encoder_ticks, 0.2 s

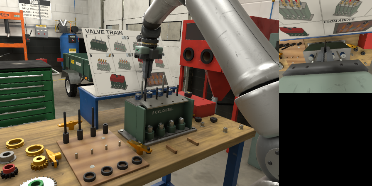R joints 0 37 -24 70 17 72 -24, 647 -145 213, 8 0 -100, 0 -100 0, 7. Torso joints 459. Base. Camera -55 367 366, 80 -54 -26, -55 -83 4
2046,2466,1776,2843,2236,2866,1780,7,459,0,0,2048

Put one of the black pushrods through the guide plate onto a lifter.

2020,2481,1787,2894,2243,2788,1798,0,459,0,0,2048
